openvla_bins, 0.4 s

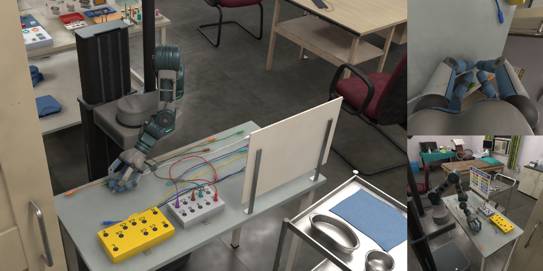R -328 192 1835, -54 84 -9, -80 -55 -25, 15, tips 0 -17 158, 16 0 157, 0 17 157, -18 0 157. Base. Camera 1289, 5 -80 -60

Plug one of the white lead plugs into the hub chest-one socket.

128 126 127 128 128 128 21 128 128 128 128 128 128 128 128 128 128 128 128 128 128 128
